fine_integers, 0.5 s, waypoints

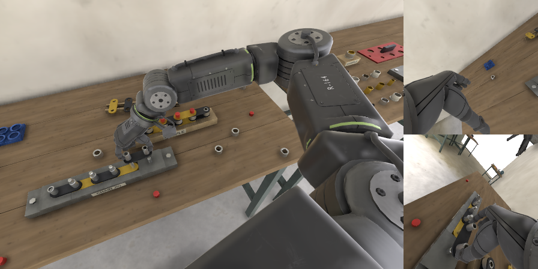R 453 -48 90, 5 -1 -100, 18 98 0, 42, tips 13 2 104, 12 75 105, 6 38 52, -9 36 47, -18 35 43. L 476 401 302, 0 0 -100, -100 0 0, 81, tips 13 10 103, 18 -89 104, 3 -90 105, -11 -90 102, -24 -88 86. Base. Head -33 51. Camera 117 -40 527, 52 -34 -78, -54 -84 0
45265,-4751,8986,2794,30743,-92,4165,1267,221,10442,1242,7489,10536,556,3804,5230,-865,3633,4668,-1845,3537,4280,47587,40150,30166,22194,-22201,-18,8060,1264,1035,10330,1773,-8904,10425,335,-8954,10525,-1054,-9011,10210,-2367,-8788,8574,0,0,0,-5741,8954

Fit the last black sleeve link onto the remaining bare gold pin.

45063,-4771,7629,2766,30270,-3,2686,1291,1257,10459,1300,6313,10539,558,3806,5222,-892,3567,4710,-1812,3542,4296,47560,40147,30180,22195,-22202,-13,8060,1264,1035,10330,1773,-8904,10425,335,-8954,10525,-1054,-9011,10210,-2367,-8788,8574,8,-4,0,-5733,8954
